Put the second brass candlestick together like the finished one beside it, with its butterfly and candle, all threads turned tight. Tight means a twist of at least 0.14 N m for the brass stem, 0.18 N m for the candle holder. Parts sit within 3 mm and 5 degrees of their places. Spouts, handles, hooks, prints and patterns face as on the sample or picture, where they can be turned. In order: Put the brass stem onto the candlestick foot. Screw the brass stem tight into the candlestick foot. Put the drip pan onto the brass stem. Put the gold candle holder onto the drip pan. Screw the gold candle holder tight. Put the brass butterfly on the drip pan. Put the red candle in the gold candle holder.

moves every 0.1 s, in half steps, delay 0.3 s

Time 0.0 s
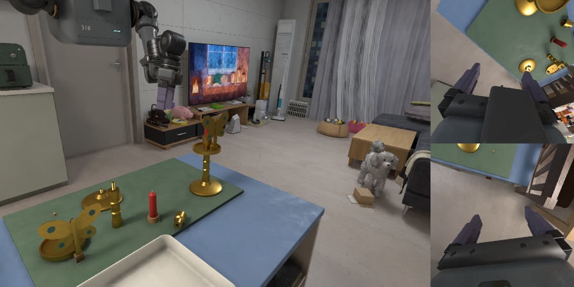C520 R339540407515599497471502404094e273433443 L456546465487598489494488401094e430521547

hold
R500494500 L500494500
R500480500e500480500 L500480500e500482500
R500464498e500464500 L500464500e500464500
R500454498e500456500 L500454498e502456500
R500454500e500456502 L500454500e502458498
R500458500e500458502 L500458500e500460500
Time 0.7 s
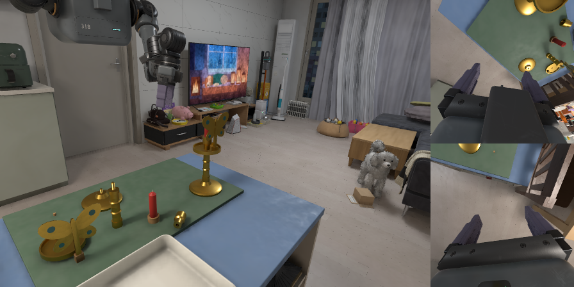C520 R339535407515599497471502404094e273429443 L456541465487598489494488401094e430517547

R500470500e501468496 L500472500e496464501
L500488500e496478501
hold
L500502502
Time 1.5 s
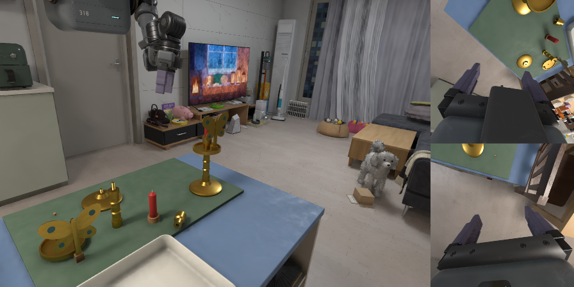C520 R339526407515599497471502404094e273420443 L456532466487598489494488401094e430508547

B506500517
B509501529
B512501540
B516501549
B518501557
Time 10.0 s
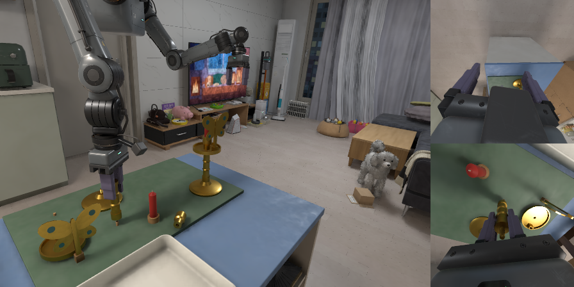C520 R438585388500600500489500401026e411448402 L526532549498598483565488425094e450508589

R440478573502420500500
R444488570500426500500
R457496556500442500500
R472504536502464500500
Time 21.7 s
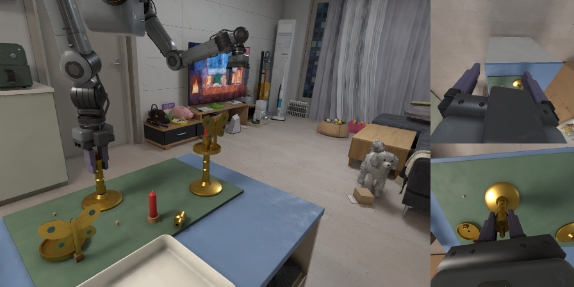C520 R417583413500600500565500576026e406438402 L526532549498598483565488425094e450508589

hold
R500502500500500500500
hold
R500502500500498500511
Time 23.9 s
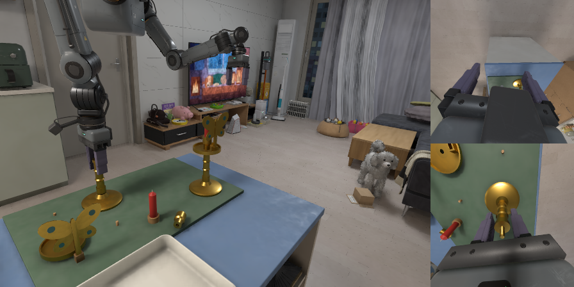C520 R417583413500600500417500556037e407439402 L526532549498598483565488425094e450508589

R500500500500384500500
R500500500500384500500
R500500500500382500500
R500500500500382500500
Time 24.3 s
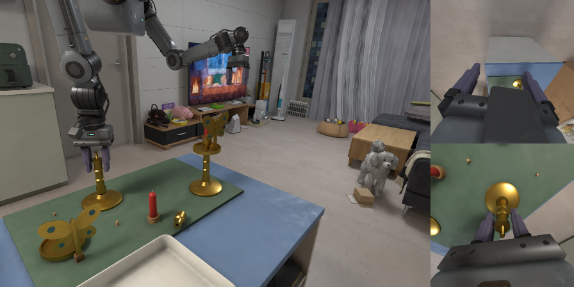C520 R417583413500600500408500460037e408438402 L526532549498598483565488425094e450508589

R500500500500384500500
R500500500500384500500
R500500500500382500500
R500500500500382500500
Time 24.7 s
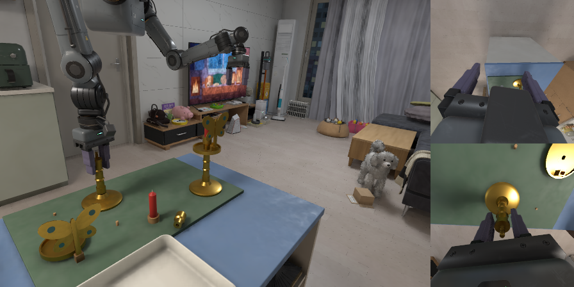C520 R417583413500600500474500403037e409438402 L526532549498598483565488425094e450508589

R500498500500384500500
R500498500500392500500
R502500500500434500500
R500502500500476500500
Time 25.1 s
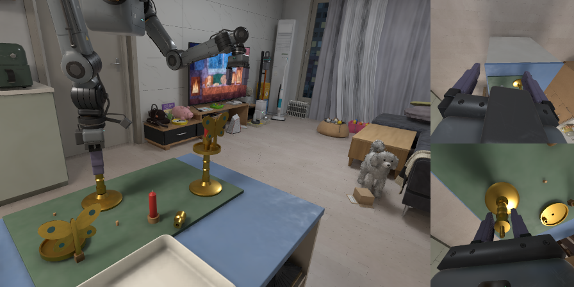C520 R417583413500600500550500414037e409438402 L526532549498598483565488425094e450508589

hold
hold
R500500500500504500480e494498499
R500500500500506500500e494498499
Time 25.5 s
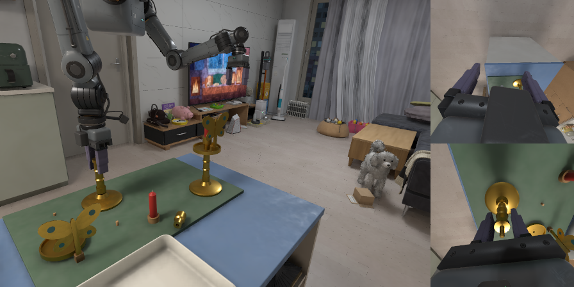C520 R417583413500600500581500442037e410438402 L526532549498598483565488425094e450508589

R500500500500512500500e498498500
R500500500500524500500
R500498500500544500500
R500500500500566500500
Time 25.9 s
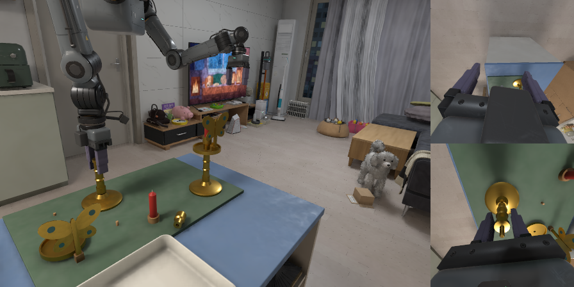C520 R417583413500600500578500437037e409438402 L526532549498598483565488425094e450507589

R500500500500590500500
R500500500500608500500
R500500500500614500500
R500500500500616500500
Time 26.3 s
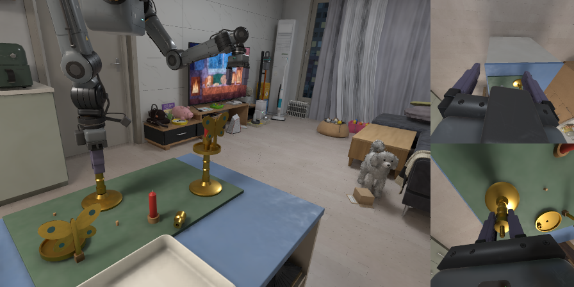C520 R417583413500600500539500408026e409438402 L526532549498598483565488425094e450508589

R500500500500618500500
R500500500500618500500
R500500500500616500500
R500500500500616500500
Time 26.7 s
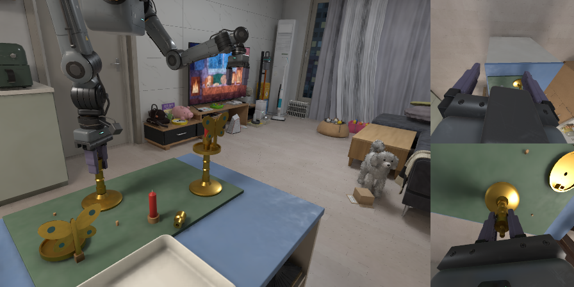C520 R417583413500600500463500407026e409438402 L526532549498598483565488425094e450508589

R500500500500618500500
R500500500500618500500
R500500500500616500500e488504500
R500500500500616500500
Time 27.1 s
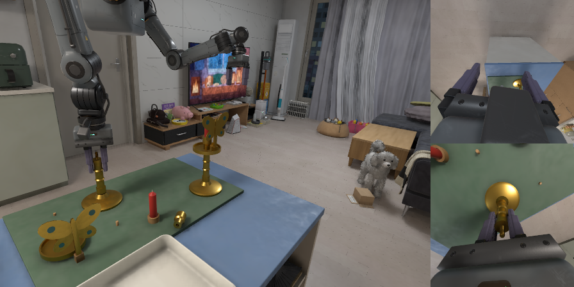C520 R417583413500600500404500471026e408438402 L526532549498598483565488425094e450508589

R500500500500618500500
R500500500500618500500
R500500500500618500500
R500502500500616500500
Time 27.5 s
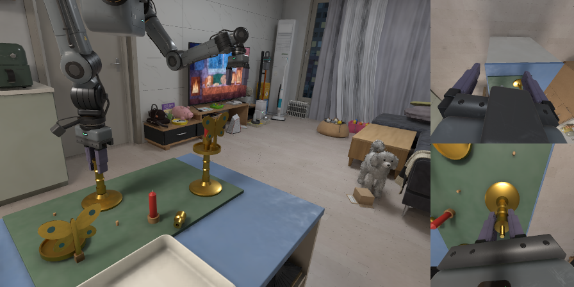C520 R417583413500600500424500565026e406439402 L526532549498598483565488425094e450508589

R500502500500616500500
R500502500500618500500
R500502500500618500500
R500502500500618500500
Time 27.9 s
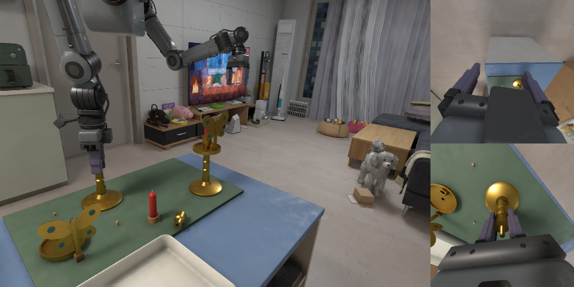C520 R417583413500600500504500600026e406439402 L526532549498598483565488425094e450508589

R500502500500618500500
R500502500500608500500
R500502500500566500500
R500502500500524500500
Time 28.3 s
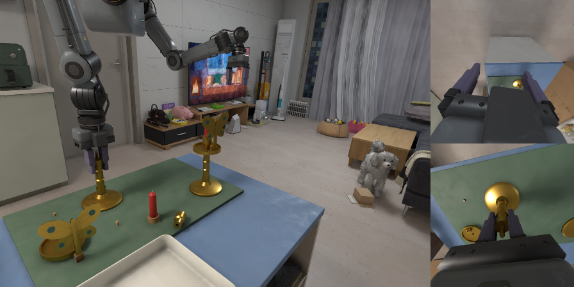C520 R417583413500600500581500559026e406439402 L526532549498598483565488425094e450508589

hold
hold
R500502500500496500511
R500502500500494500500
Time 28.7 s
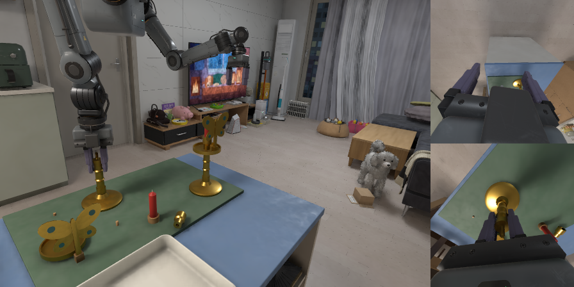C520 R417583413500600500595500532026e406439402 L526532549498598483565488425094e450508589

R500502500500486500500
R500502500500476500500
R500502500500454500500
R500500500500432500500
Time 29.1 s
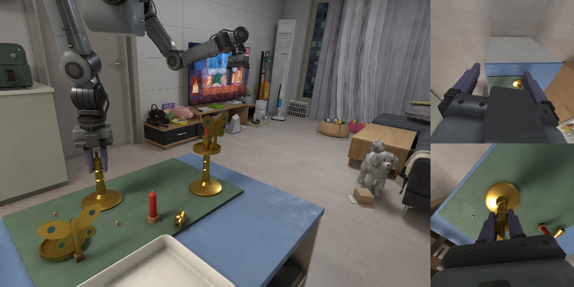C520 R417583413500600500594500535026e406439402 L526532549498598483565488425094e450508589

R500500500500410500500
R500500500500392500500
R500500500500384500500
R500500500500384500500
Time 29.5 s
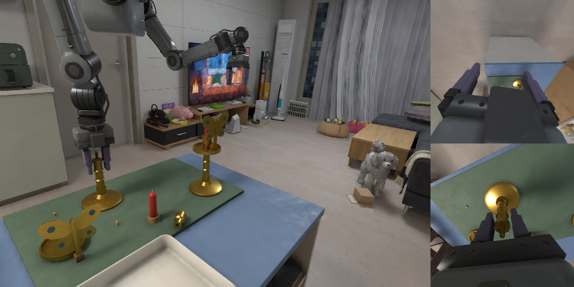C520 R417583413500600500572500570037e406439402 L526532549498598483565488425094e450508589

R502500500500384500500
R500500500500384500500
R500500500500382500500
R498500500498382500500
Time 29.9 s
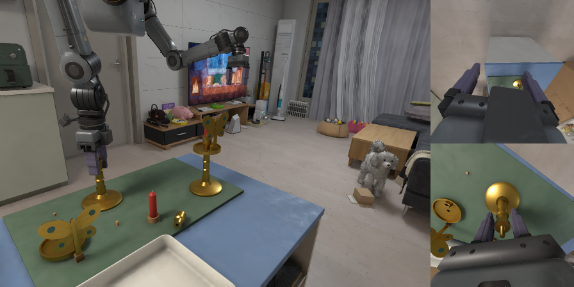C520 R417583413500600500481500598037e407439402 L526532549498598483565488425094e450508589

R500500500500384500500
R500500500500384500500
R500500500500382500500
R500500500500382500500e496500499
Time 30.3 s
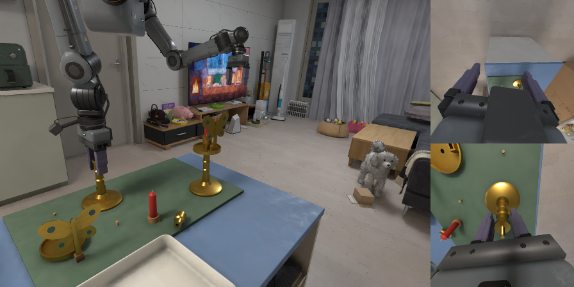C520 R417583413500600500411500547037e408439402 L526532549498598483565488425094e450508589

R500500500500384500500
R500500500500384500500
R498500500500382500500
R500500500500382500500
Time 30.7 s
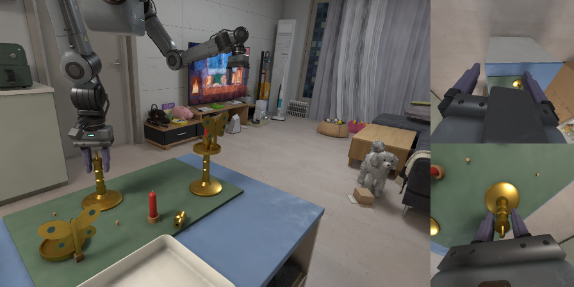C520 R417583413500600500408500460037e408439402 L526532549498598483565488425094e450508589

R500500500500384500500
R500500500500384500500
R500500500500382498500
R500500500500382500500
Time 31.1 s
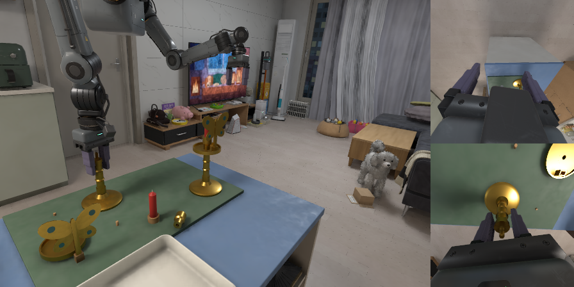C520 R417583413500600500464500407037e408439402 L526532549498598483565488425094e450508589

R502500500500384500500
R500500500500392500500
R500500500500432500500
hold
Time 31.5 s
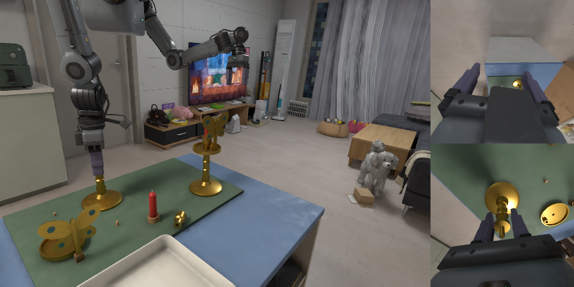C520 R417583413500600500550500414037e409439402 L526532549498598483565488425094e450508589

hold
hold
R500500500500502500480
R500500500500504500500
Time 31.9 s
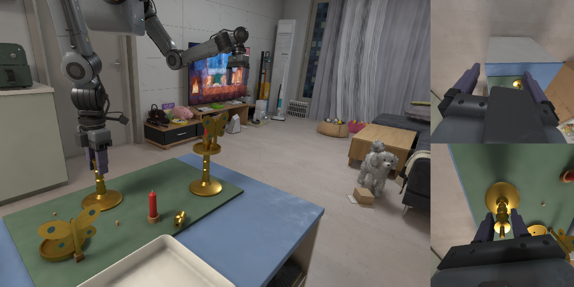C520 R417583413500600500581500441037e409439402 L526532549498598483565488425094e450508589

R500500500500512500500
R500500500500524500500
R500500500500544500500
R500500500500566500500
R500500500500590500500
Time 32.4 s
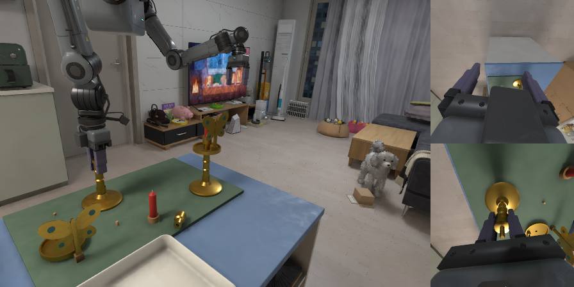C520 R417583413500600500574500433026e409439402 L526532549498598483565488425094e450508589

R500500500500608500500
R500500500500614500500
R500500500500616500500
R500500500500618500500
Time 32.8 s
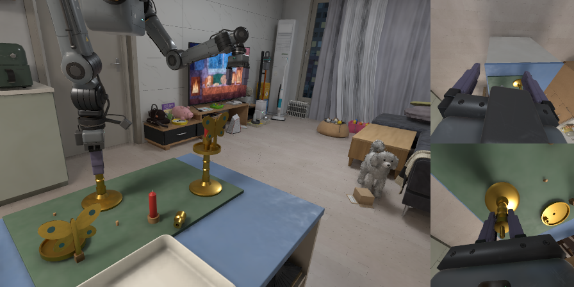C520 R417583413500600500518500402026e409439402 L526532549498598483565488425094e450508589

R500500500500618500500
R500500500500616500500e488504500
R500500500500616500500
R500500500500618500500
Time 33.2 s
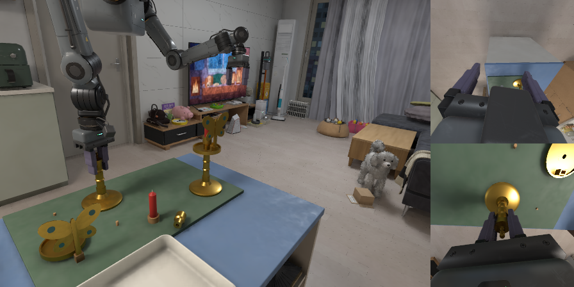C520 R417583413500600500443500418026e409439402 L526532549498598483565488425094e450508589

R500500500500618500500
R500500500500616500500
R500500500500616500500
R500500500500618500500
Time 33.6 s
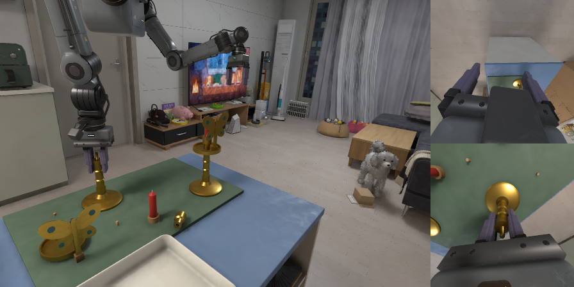C520 R417583413500600500400500504026e407439402 L526532549498598483565488425094e450508589

R500500500500618500500
R500502500500616500500
R500502500500616500500
R500502500500618500500
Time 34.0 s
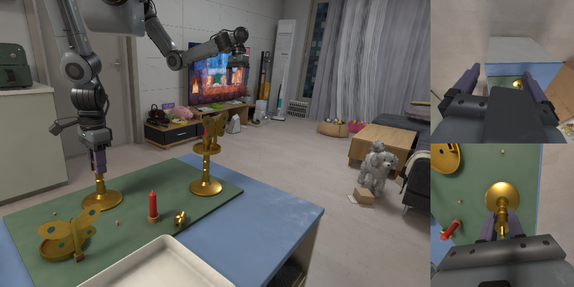C520 R417583413500600500441500581026e407439402 L526532549498598483565488425094e450508589

R500502500500618500500
R500502500500618500500
R500502500500616500500
R500502500500616500500
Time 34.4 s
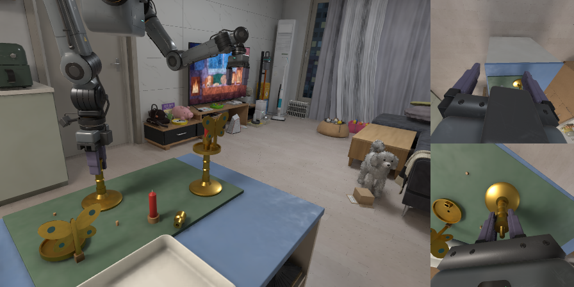C520 R417583413500600500526500597026e406439402 L526532549498598483565488425094e450508589

R500502500500610500500
R500502500500568500500
R500502500500522500500
hold
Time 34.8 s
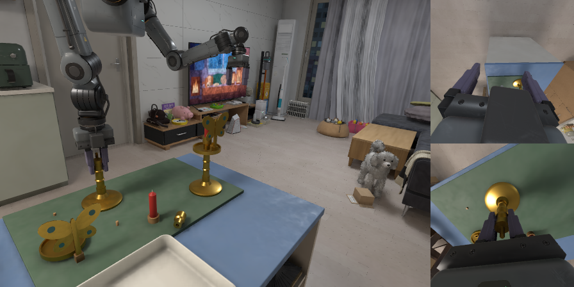C520 R417583413500600500586500551026e406439402 L526532549498598483565488425094e450509589

R500502500500500500500
hold
R500502500500498500512
hold
R500502500500494500500
R500502500500486500500
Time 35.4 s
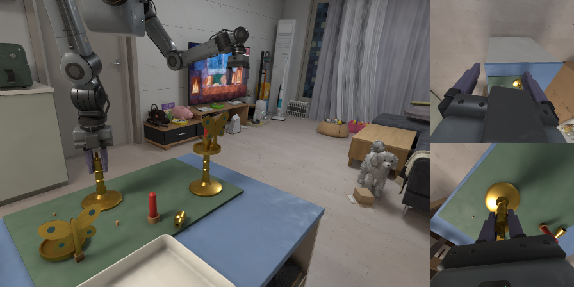C520 R417583413500600500595500532026e406439402 L526532549498598483565488425094e450508589

R500500500500476500500
R500500498500456500500
R500500498500434500500
R500500500500410500500
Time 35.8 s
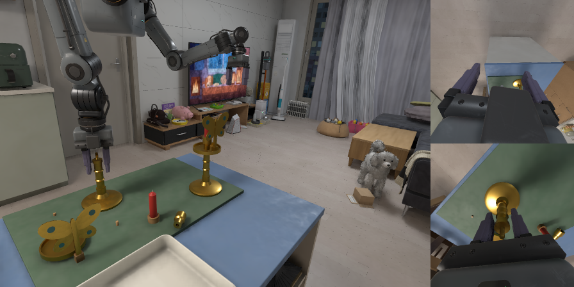C520 R417584413500600500592500539038e406440402 L526532549498598483565488425094e450509589

R500500502500392500500
R500500500500386500500
R500500500500384500500
R500500500500384500500
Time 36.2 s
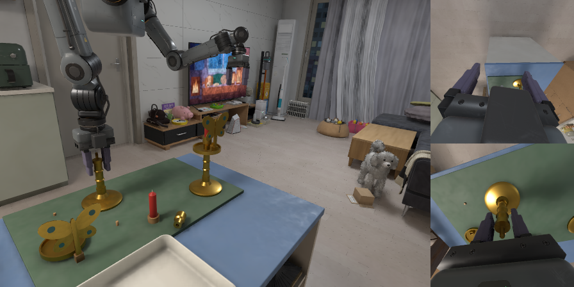C520 R417584413500600500564500577038e406440402 L526532549498598483565488425094e450508589

R502500500500384500500
R500500500500384500500
R500500500500384500500
R498500500500384500500
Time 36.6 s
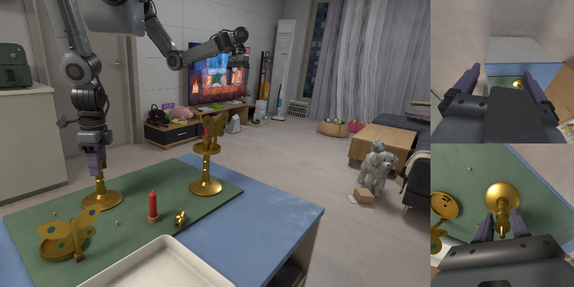C520 R417584413500600500482500598038e407439402 L526532549498598483565488425094e450508589

R500500500500386500500e496500499
R500500500500384500500
R502500500500384500500
R500500500500384500500
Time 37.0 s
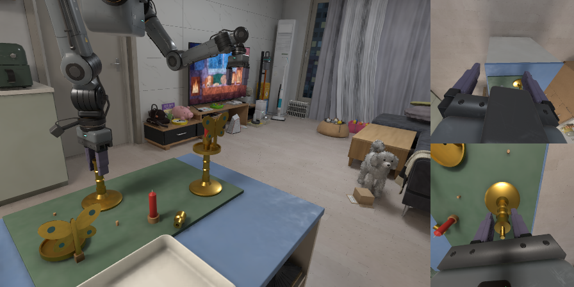C520 R417584413500600500412500547038e408439402 L526532549498598483565488425094e450508589

R500500500500384500500
R500500500500384498500
R500500500500384498500
R498500498498384500500
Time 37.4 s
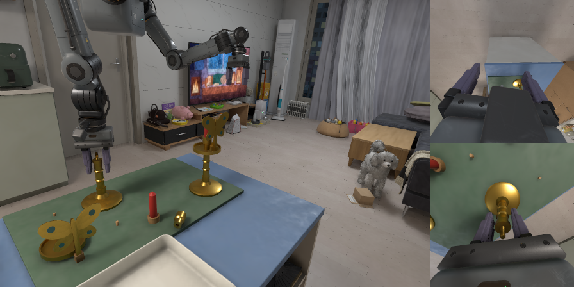C520 R417584413500600500408500462038e408439402 L526532549498598483565488425094e450508589

R500500500498384500500
R500500500500384500500
R500500500500384500500
R500498500500384500500
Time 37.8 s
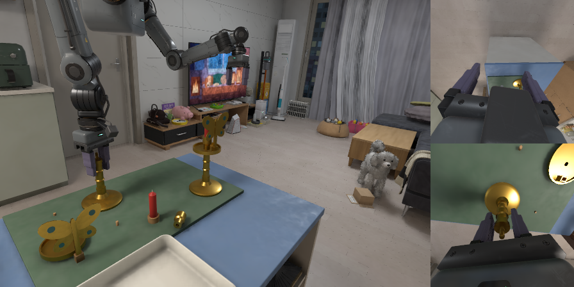C520 R417584413500600500483500402038e409439402 L526532549498598483565488425094e450508589

R500500500500394500500
R500500500500434500500
R500500500500476500500
hold
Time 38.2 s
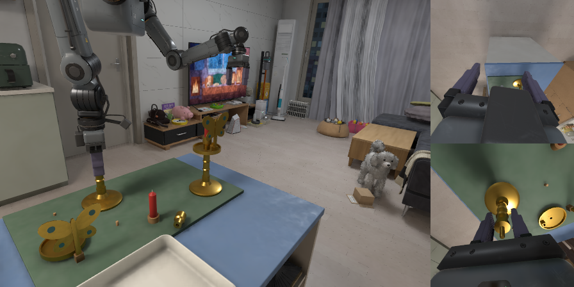C520 R417584413500600500557500418038e409439402 L526532549498598483565488425094e450508589

hold
R500500500500504500479
R500500500500506500500
R500500500500512500500
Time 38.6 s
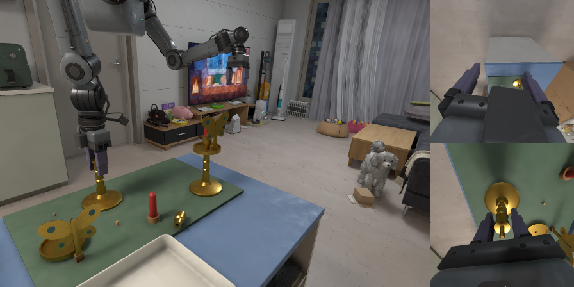C520 R417584413500600500579500438038e409439402 L526532549498598483565488425094e450508589

R500500500500522500500
R500500500500544500500
R500500500500566500500
R500500500500586500500
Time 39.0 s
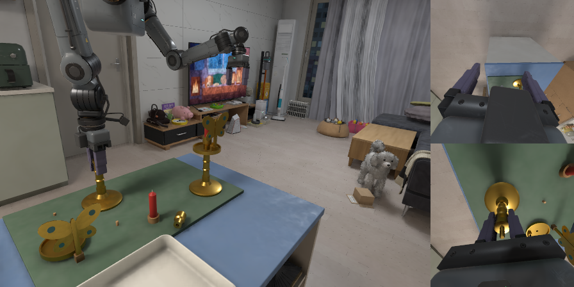C520 R417584413500600500574500432026e409439402 L526532549498598483565488425094e450508589

R500500500500600500500
R500500500500604500500
R500500500500606500500
R500500500500606500500e492500499
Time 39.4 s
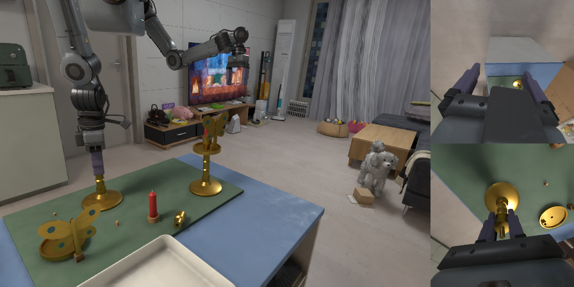C520 R417584413500600500527500404026e409439402 L526532549498598483565488425094e450508589

R500500500500606500500 Le500500500
R500502500500608500500
R500502500500608500500
R500502500500606500500
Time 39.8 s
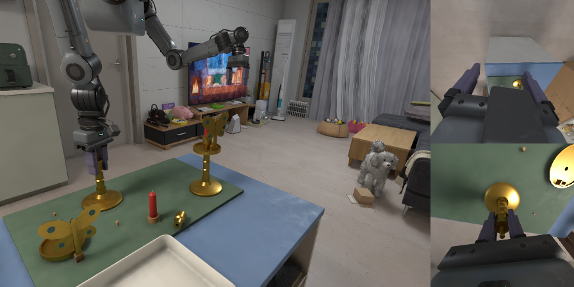C520 R417584413500600500449500414026e408439402 L526532549498598483565488425094e450507589

R500502500500606500500
R500502500500606500500
R500502500500606498500
R500502498500606498500
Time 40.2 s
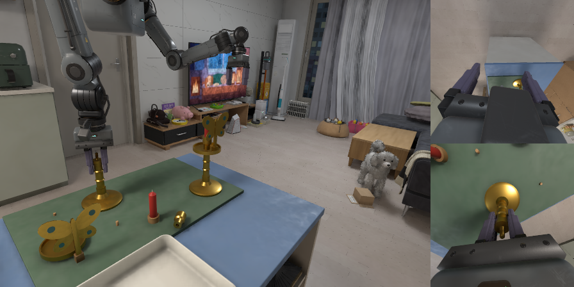C520 R417584413500600500405500469026e408439402 L526532549498598483565488425094e450508589

R500502498500606500500
R500502500500606500500
R500502500500606500500
R500502500500608500500
